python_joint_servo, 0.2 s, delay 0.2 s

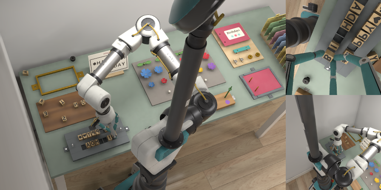R joints 105 9 -103 116 -75 83 -62, 266 43 55, -15 -18 -97, 96 -27 -10, 16, tips 0 -31 201, 6 3 199, -6 3 200. Torso joints 289. Base. Camera -262 499 1572, 34 -39 -86, -61 -79 11
arm.servo_j([1.833, 0.156, -1.806, 2.018, -1.313, 1.450, -1.081])
arm.gripper.move(0.016)
arm.move_thumb(0.000, -0.031, 0.201)
arm.move_index(0.006, 0.003, 0.199)
arm.move_middle(-0.006, 0.003, 0.200)
torso.move(0.289)
base.move(0.000, 0.000, 0.000)

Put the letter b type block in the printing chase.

arm.servo_j([1.829, 0.153, -1.808, 2.013, -1.314, 1.449, -1.081])
arm.gripper.move(0.001)
arm.move_thumb(0.000, -0.026, 0.201)
arm.move_index(0.003, -0.001, 0.198)
arm.move_middle(-0.003, -0.001, 0.198)
